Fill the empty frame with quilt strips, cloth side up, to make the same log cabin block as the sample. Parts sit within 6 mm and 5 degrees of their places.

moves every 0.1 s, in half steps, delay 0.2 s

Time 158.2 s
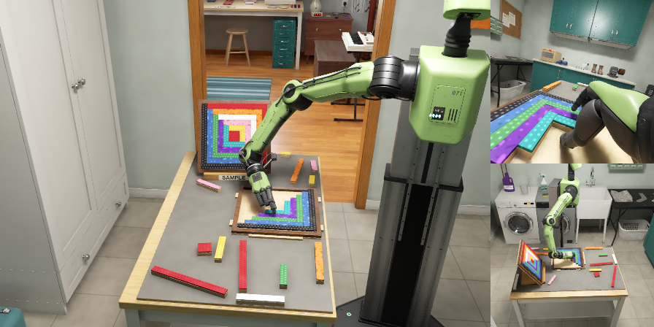C528 R526721590539583461491461408036t515510625i515579625m506543574r490540566e548634636

R502444499t502505500e496452498
R502448499e497454499
R502452499e500456500
R503460501e503460501
R503476501t500501500e504472502
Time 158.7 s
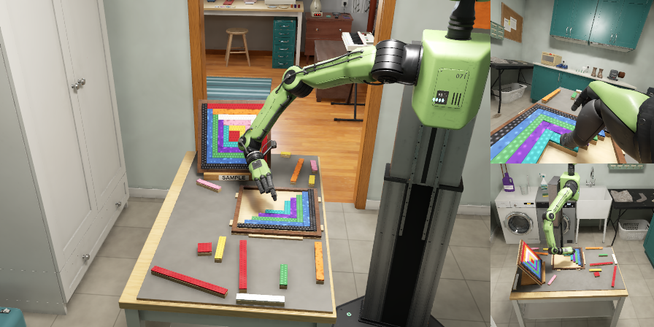C528 R526707590540583461492460409034t515512625i515579625m506543574r490540566e547622636

hold
hold
hold
hold
hold
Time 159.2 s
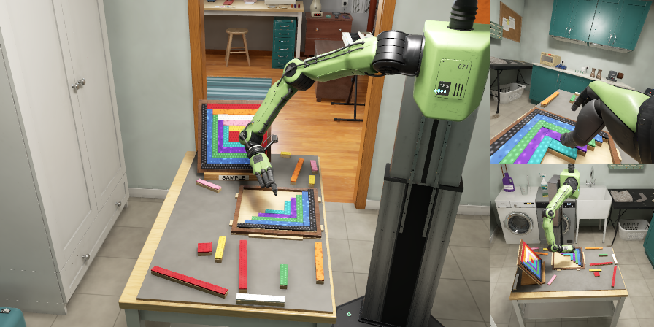C528 R527703590539583460491461409033t515513625i515579625m506543574r490540566e548616636

R482506481506502508500
R459516460514506517500
R436526439520510527500
R422530425524514537500
R418526423524520539500
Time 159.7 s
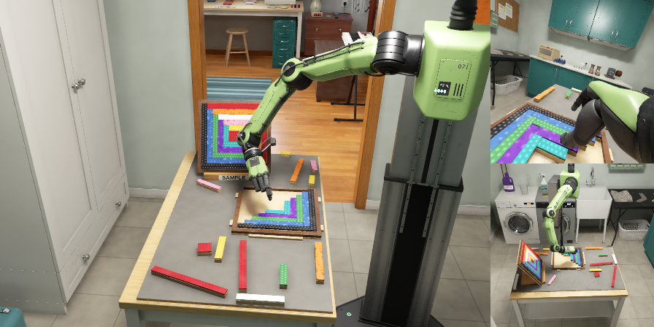C528 R520706585531589465492466406033t515513625i515579625m506543574r490540566e546615635

R421520428523524538500
R424516433520530537500
R427510436516536535500
R430506438511544531500
R434502443509550528500
